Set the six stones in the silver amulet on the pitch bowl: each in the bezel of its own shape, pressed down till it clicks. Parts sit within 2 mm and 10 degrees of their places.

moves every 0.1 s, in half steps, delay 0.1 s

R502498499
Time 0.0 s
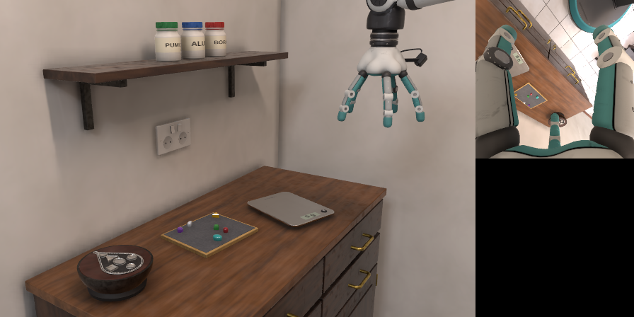C516 R582550510500600500435500424158t500410647i585472647m553573647r447573647l415472647e655481440

Ri502499499l498499499
Ri510497495l490497495
Ri519494489l481494489
Ri518494489l482494489
Ri516495489l484495489
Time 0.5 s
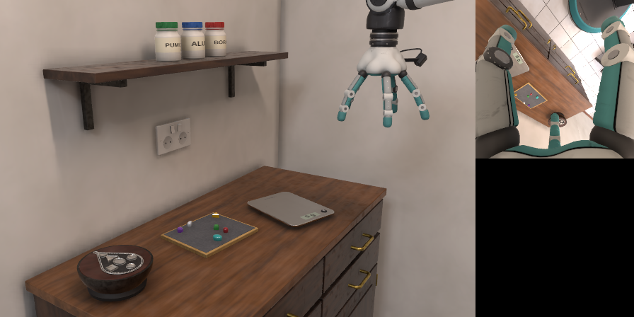C516 R582550510500600500435500424158t500410647i598468640m553573647r447573647l402468640e655481440

Ri512496491l488496491
hold
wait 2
R504498501t500504500m498497500r502497500
R504496501t500507500m496494500r504494500
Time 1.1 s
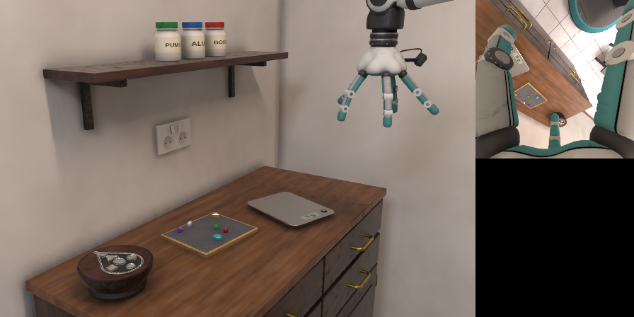C516 R582550510500600500435500424158t500410647i612463630m553573647r447573647l388463630e655481440

Rt500510500m494492500r506492500
Rt500510500m494492500r506492500
Rt500509500m494492500r506492500
Rt500506500m494492500r506492500
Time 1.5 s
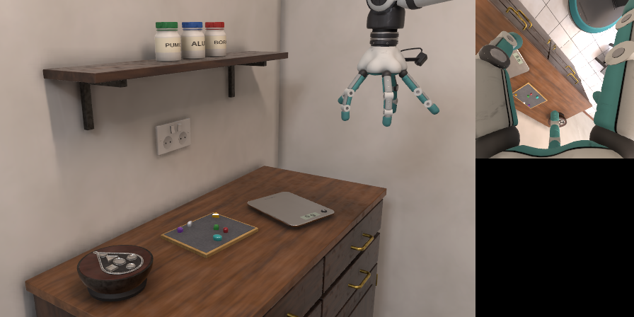C516 R582550510500600500435500424145t500419647i612464630m547565647r453565647l388464630e655481440

Rt500505500m494491500r506491500
Rt500505500m494491500r506491500
R504498499t500507500m494491500r506491500
R504496501501500502500t500508500m493491500r507491500
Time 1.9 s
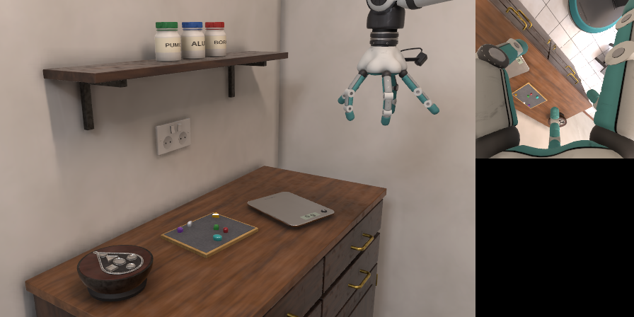C516 R582550510500600500435500424120t500429647i612464630m539554647r461554647l388464630e655481440

R504496501t500508500m493491500r507491500
Rt500508500m493491500r507491500
Rt500508500m493491500r507491500
Rt500508500m493491500r507491500
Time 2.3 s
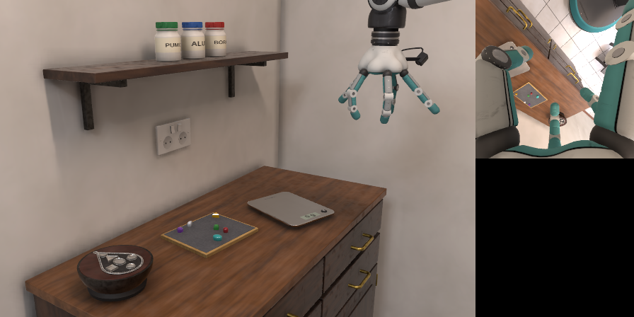C516 R582550510499600500435500424095t500439647i612464630m531543647r469543647l388464630e656481440

Rt500508500m493490500r507490500 B501501500
Rt500509500m493490500r507490500 B505505500
Rt500510500m493490500r507490500 B513513500
Rt500511500m493491500r507491500 B522522500
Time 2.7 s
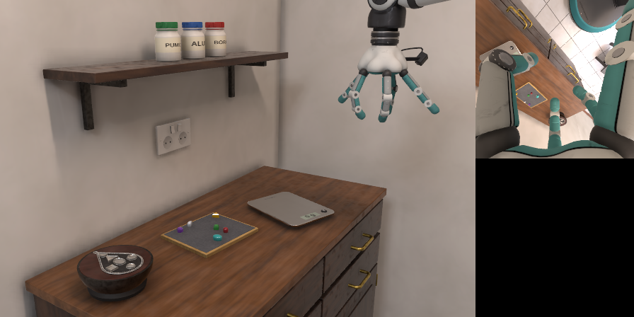C516 R582550510499600500435500424070t500449647i612464630m523532647r477532647l388464630e655481440

Rt500511499m493491499r507491499 B531529500
Rt500511499m496495499r504495499 B537536500
Rt500511500m497495500r503495500 B541540500
Rt500511500m497496500r503496500 B544543500
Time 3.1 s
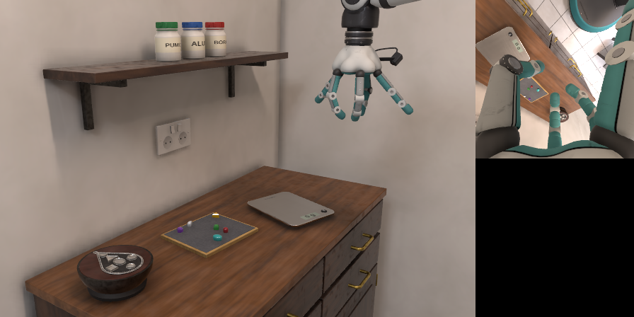C516 R564550509499600500435500424044t500463646i612464630m515522647r485522647l388463630e637481439

Rt500511500 B546544500
Rt500503498m497496498r503496498 B545544500
Rt500511494i498501501m493490494r507490494l502501501 B542541500
Rt500502500i501500499m500499500r500499500l499500499 B538537500
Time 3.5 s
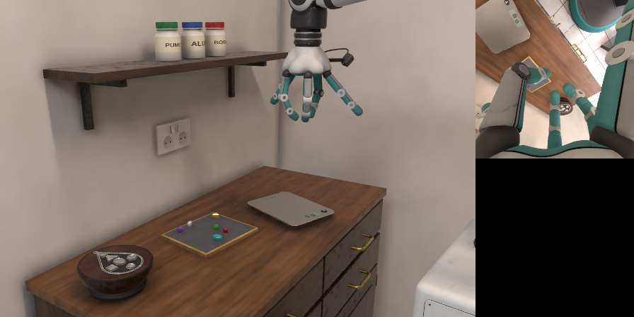C516 R536550507499600500435500424029t500475646i612464630m513517646r488517646l388463630e610481437

Rm502502502r498502502 B532531500
R506498500t500498503 B524524500
Rt500504498i502499498m498497498r502497498l498499498 B516516500
Rt500499500i502499498m501501500r499501500l498499498 B508507500
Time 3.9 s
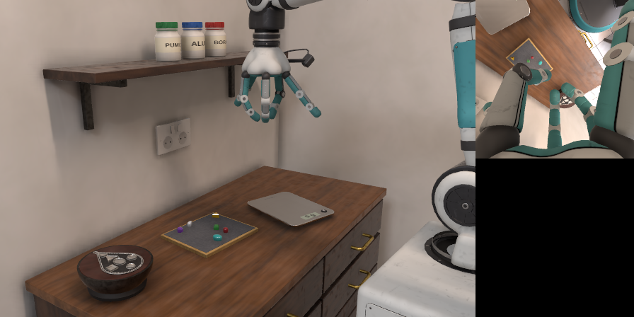C516 R516550506500600500435500424025t500478646i610464631m512516646r488516646l390464631e590481435

Rt500500501i503499497l497499497
hold
hold
hold
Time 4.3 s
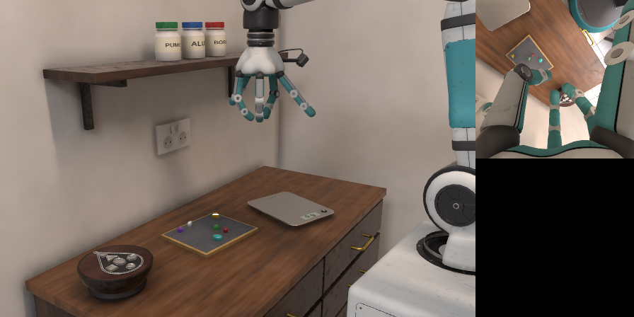C516 R514550506499600500435500424026t500479646i611464631m512516646r488516646l389464631e588481435

hold
hold
hold
R500508506500502500500
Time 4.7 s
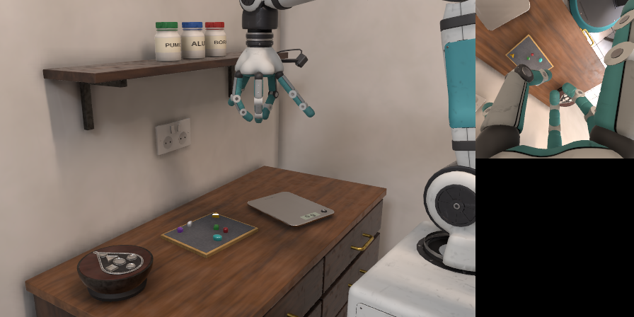C516 R513550506499600500435500424026t500479646i611464631m513517646r487517646l389464631e587481435

R496520514499504498500
R487540527499506498500
R480558537500510500500
R475574547501514502500
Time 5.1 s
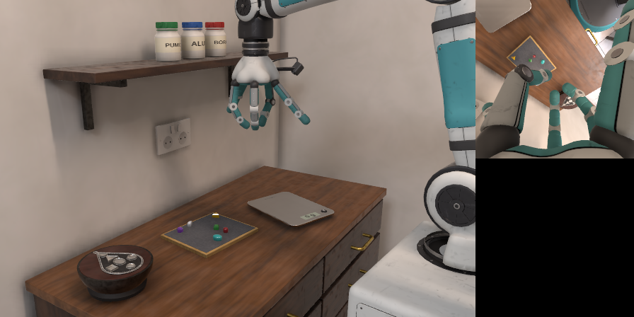C516 R512555509500600500433500425026t500479646i611464631m513517646r487517646l389464631e584482438

R473582554501514502500
R471586557500514500500
R471586555500516500500
R471586555502516501500
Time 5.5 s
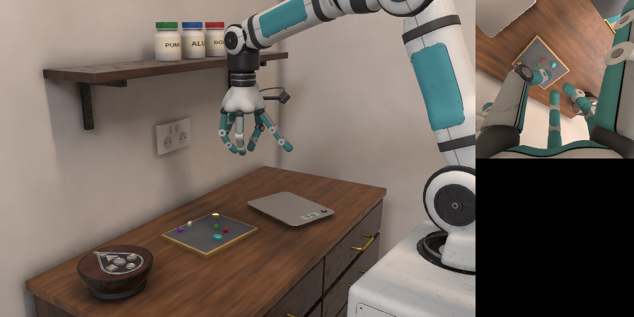C516 R504575522501600499425500434026t500479646i611464631m513517646r487517646l389464631e574486450

R471586555502516501500
R471586555501516502500
R471586555501514502500
R471586555502514501500
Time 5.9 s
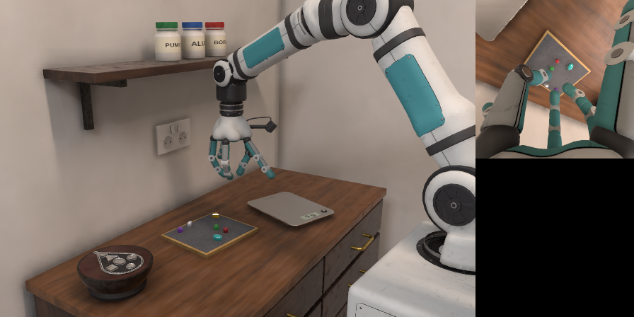C516 R497595534500600499417500444026t500479646i611464631m513517646r487517646l389464631e563495462

R471584555502516501500
R471576555501516502500
R471564555501514502500
R473544550502514501500
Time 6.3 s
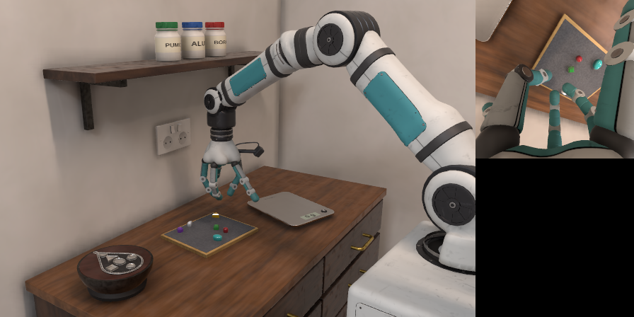C516 R490613546500600499412500453026t500479646i611464631m513517646r487517646l389464631e553508475

R477526541502512501500
R485510527502508501500
R493500517
R497496509500502500500
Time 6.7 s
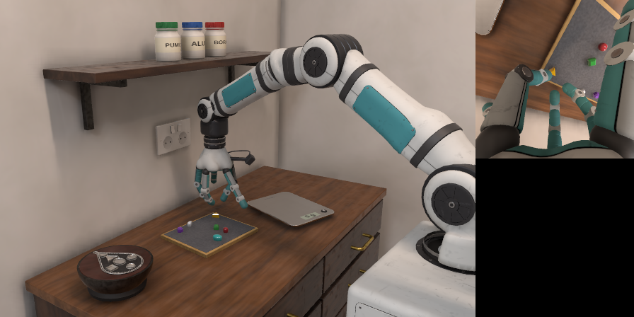C516 R486618554500600500408500460026t500479646i611464631m513517646r487517646l389464631e548519482

hold
hold
hold
R501506498t500503500i502500498m498498500r502498500l498500498
R501516498501500502500t500502499m499499499r501499499
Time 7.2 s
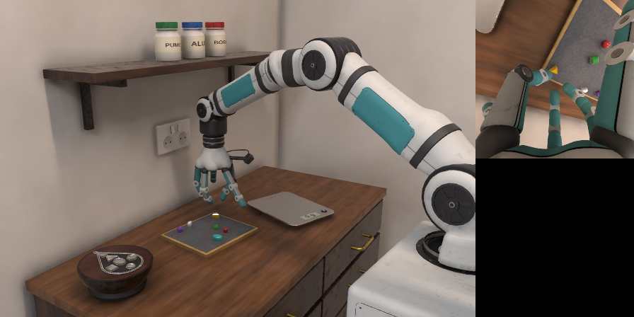C516 R485618555500600500408500461026t500479646i611464631m513517646r487517646l389464631e548520483

R504532499t500511495i499500500m494493496r506493496l501500500
R504540501t500502501i502499498m499499501r501499501l498499498
R502536499t500502499m499498499r501498499
R502522499t500510494i501500499m494492495r506492495l499500499
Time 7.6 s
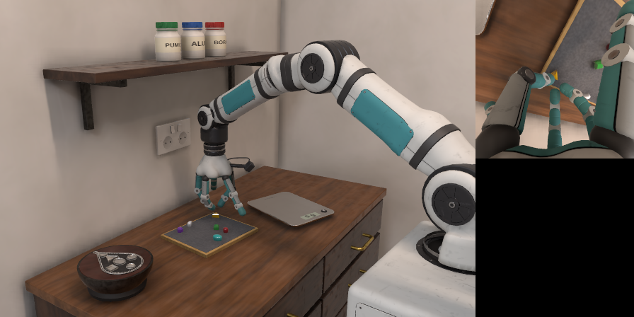C516 R486624555500600500408500461014t500486644i609465633m509513644r491513644l391465633e547522484

R502508499t500498501i503499497m501501501r499501501l497499497
Rt500503499i501500499m498498499r502497499l499500499
Rt500507496i499500501m496494496r504494496l501500501
Rt500495502i504499496m502503502r498503502l496499496
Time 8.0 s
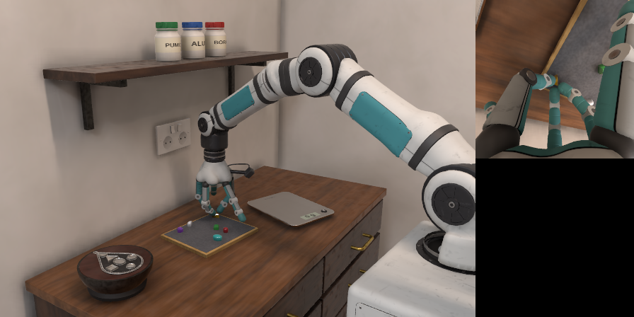C516 R486628555500600500408500461011t500488644i609465633m508511644r492511644l391465633e547524484

R502500499t500492505i504499496l496499496
R502504499m503506504
R502508499i502499498l498499498
R502508499t500499500
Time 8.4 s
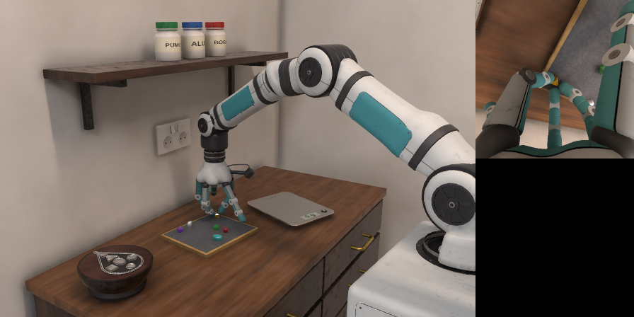C516 R486628555500600500408500461016t500484646i609465633m510513646r490513646l391465632e547524484

R501506498
Ri504499496l496499496
Rt500504500m498498500r502498500
Rm497497500r503497500
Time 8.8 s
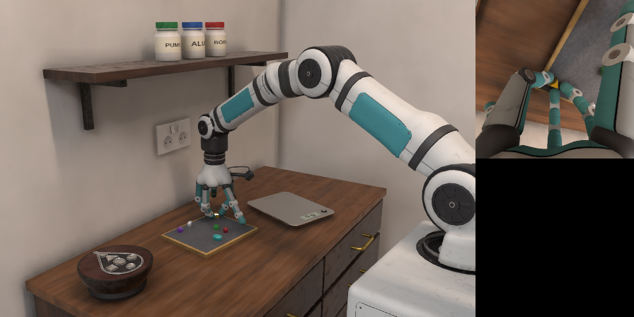C516 R486630555500600500408500461018t500483646i609465633m510514646r490514646l391465633e546524485

Rt500504500m497496500
Rt500504500m497496500r503496500
Rt500499500m500499500r500499500
Rt500503498i503499497m499498498r501498498l498499498
Rt500506496i499500500m497496497r503496497l501500501
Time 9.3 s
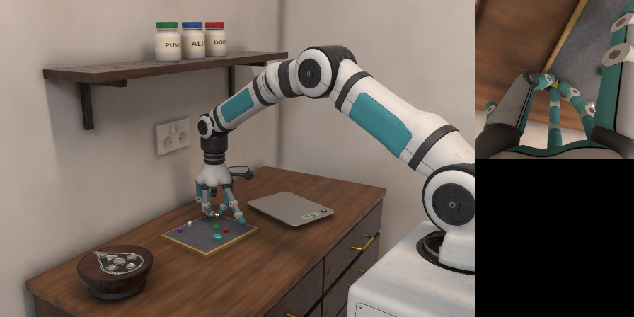C516 R485629555500600500408500461010t500487647i609465632m508511647r492511647l390465632e546524485

Ri496501503m497496497l504501504
R502498499i494501504l506502505
R502492499i496501503l506502505
R502482499i498500501l505502504
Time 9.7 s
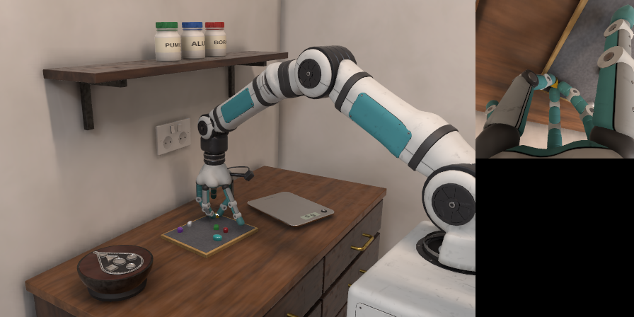C516 R485630555500600500408500461009t500488646i602467638m508510646r492510646l394466635e546524485

R504470499
R504472499
R502484499
Ri503499498m497497498l501500501
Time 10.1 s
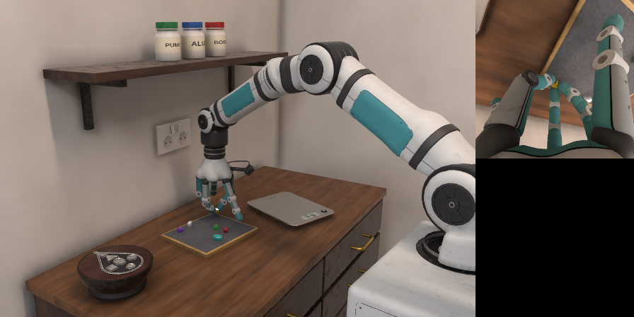C516 R486625555500600500408500461009t500488646i596468642m508510646r492510646l399468639e547522484

hold
hold
R498474486502496499500
R492448467502492499500
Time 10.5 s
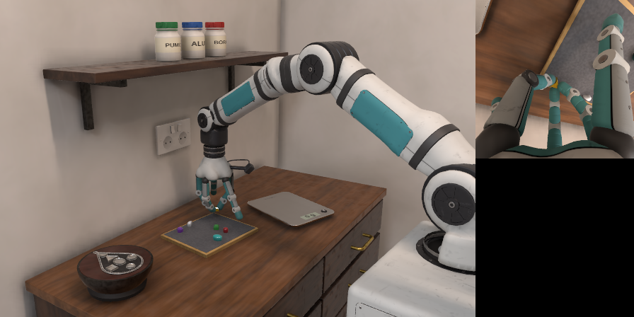C516 R485625555500600500408500461009t500488646i597468642m507510646r492510646l400468640e547522484

R484434446500484500500
R477438430500478500500
R468460416499472498500
R463482407498468499500
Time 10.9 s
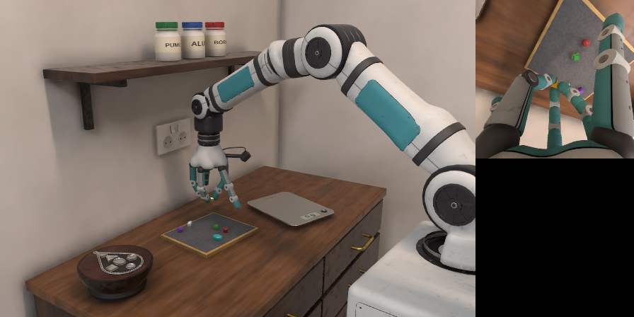C516 R482612544500600501413500451009t500488646i597468642m507510646r492510646l400468640e548513476

R459494406498468501500
R457498406500468500500r504497497l501500500
R455498407500468500500
R453498408498468501500l502500501
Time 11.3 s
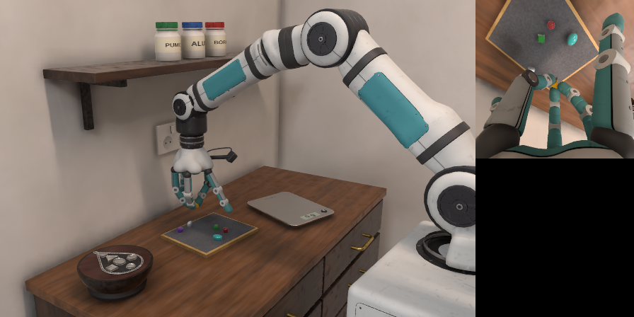C516 R472610524500600501428501431009t500488646i597468642m507510646r492510646l401468640e546507466

R449498409498468501500m496497498l505501503
R448500411500468500500
R447500414500466500500
R443498415498466501500
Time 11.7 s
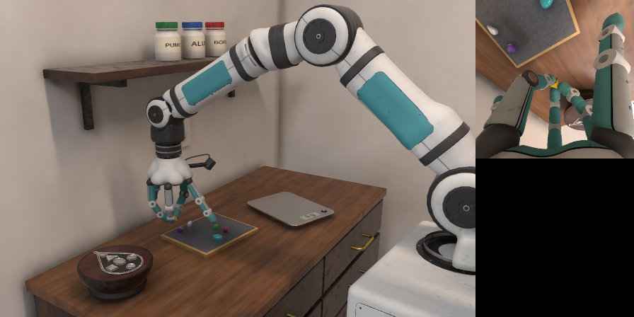C516 R462610506500600501444501417009t500488646i597468642m507510646r492511646l404468642e542506457

R439496416498468501500
R440498418498468501500
R438500421498468501500
R437498425500470500500
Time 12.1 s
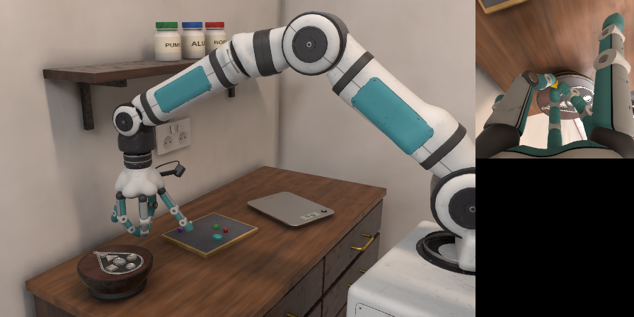C516 R447611485501600500470501405009t500488646i597468642m507510646r492511646l406469643e535510450

R448498440501476502500
R464500459499482502500
R482506481499490502500
R494514494
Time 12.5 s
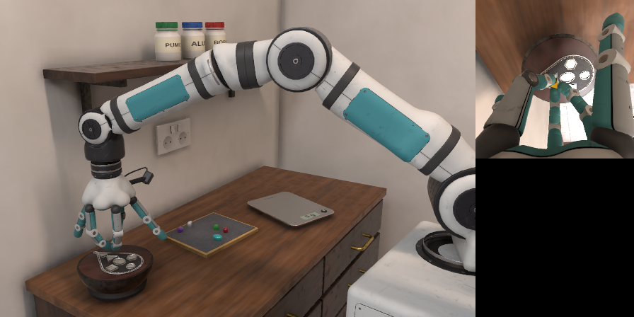C516 R436611472501600501487501401009t500488646i597468642m507510646r492511646l406469643e528516445

R502518499
R504518499500500500500
hold
hold
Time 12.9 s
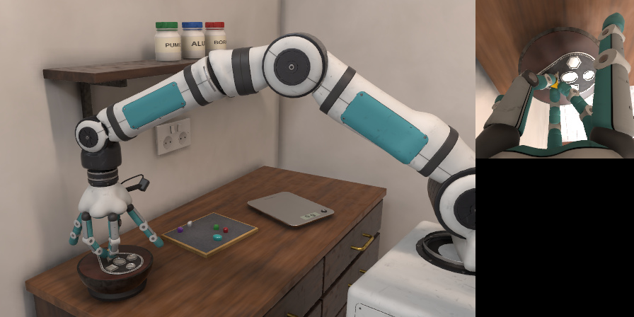C516 R434614471500600500490500400009t500488646i597468642m507510646r492511646l406469643e527517445

R502496501
R502498501
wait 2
R502498501
R502500501t500504498m496496497l501501500
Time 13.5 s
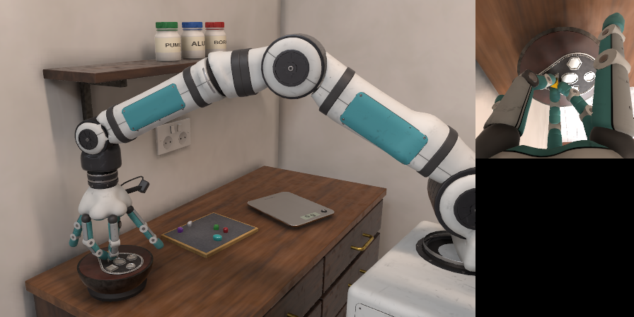C516 R434615471500600500490500400009t500488646i597468642m507510646r492511646l406469643e526518445

hold
R504500501
R504500501l503501501
R502500501t500503498i502500499m497497498r503497498
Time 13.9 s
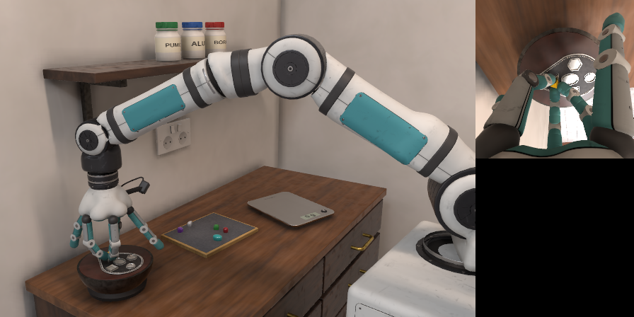C516 R434616471500600500490500400009t500488646i597468642m507510646r492511646l407470644e526518446

Rt500501499i501500500m499499499r501499499l501500500
Rt500499500m501500500r500501500l498499499
Rm501501500r500501500
Rt500499500i499500500r500501500
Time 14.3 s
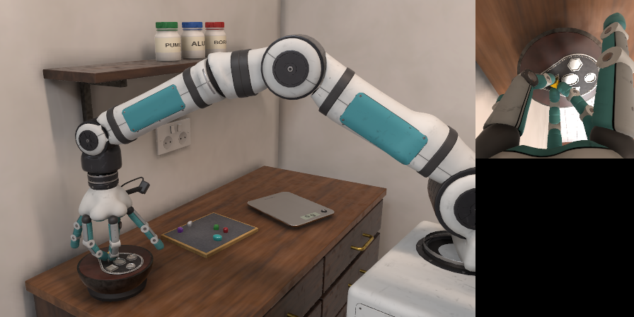C516 R434616471500600500490500400011t500487646i597468642m507510646r492511646l409470644e526518446

Rt500499500i499500501m501502501r500501500
Rt500499500i501499499m502502501l498500499
Rt500499500r500501500
Ri501500500m502503501
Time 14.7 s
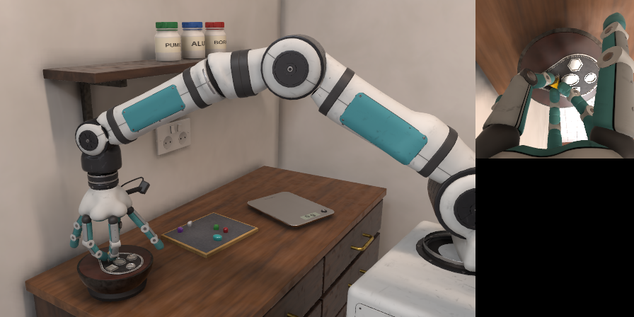C516 R434616471500600500490500400012t500486646i597468642m508511645r491512646l407470643e526518446

Ri498501501
Ri498501502m503503501
Ri499500501m503503502
R504490499i499500501m503503502
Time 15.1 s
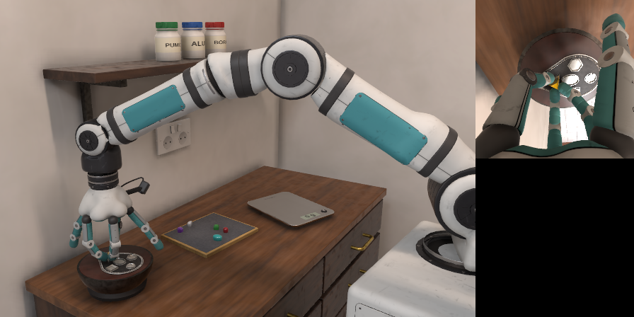C516 R434616471500600500490500400014t500485646i597468642m508512645r491513646l406470643e526518446

R504482499t500500501i514496489m502502502r500499501l481493486
R502480499t500504501i516495487m498497501r502497501
R502484499m497496500r502496500l485495489
R502492499t500504500m496495500r503496500
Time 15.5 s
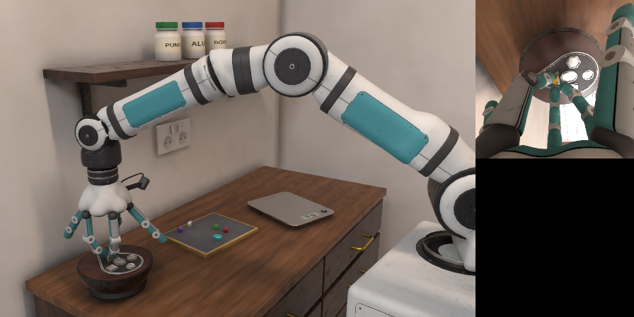C516 R434614471500600500490500400014t500486647i605466636m510513647r491512647l393465634e527517445

R502498499t500504498i504499496m498497498r502497498l499500499
Rt500509495i500500499m495493495r505493496l503501502
R502500499t500501500i503499497m498498499r501499500l500500499
R502510499t500498502m499500501l499500499
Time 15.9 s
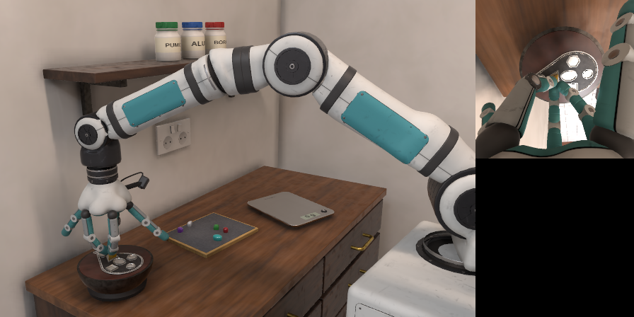C516 R434613471500600500490500400001t500494644i608465633m507507645r494506645l389464631e527517445

R502520501t500497502i504499496
R502524501i504499496
R504526499t500497501
R504526499r501500500
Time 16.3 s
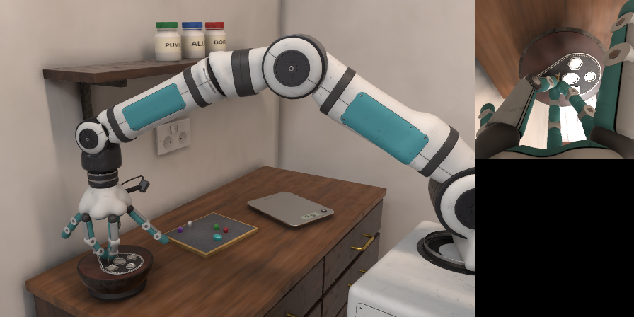C516 R434615471500600501490501400003t500493645i610464632m507508647r493508647l388464629e526518446

Rt500497502m498499499
hold
Rm497500500r502501500
R504518501t500498500m498502500r501503499
R504498501t500494500m501506500r498507499
R504476501t500490500m503510501r496511500
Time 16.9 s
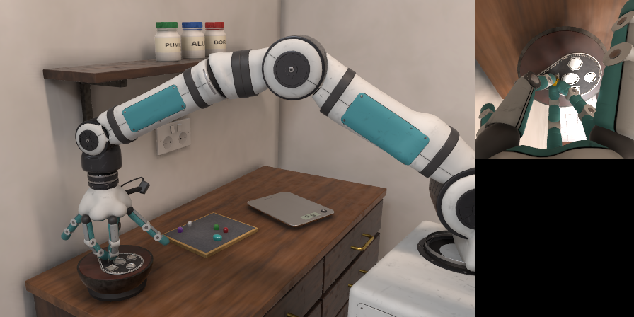C516 R433616471500600501490501400005t500489647i610464632m507507646r493507647l388464629e526518446

R507466502500502500500t500490499m505512501r494512500
R513470509t500496500m504506501r496505501
R530486524500504500500m503501500r498500501
R551494543498508501500t500502500
